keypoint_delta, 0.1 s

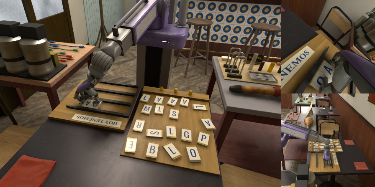R -220 522 662, 16 99 -3, -96 16 21, 20, tips 16 19 106, 17 76 106, 7 33 76, -8 29 70, -17 31 61. Base. Camera 545, 2 57 82, 100 -3 0

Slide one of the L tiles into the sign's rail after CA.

R501493499496500500505499498t500500500i500500500m500500500r500500499l501500501 B500500500
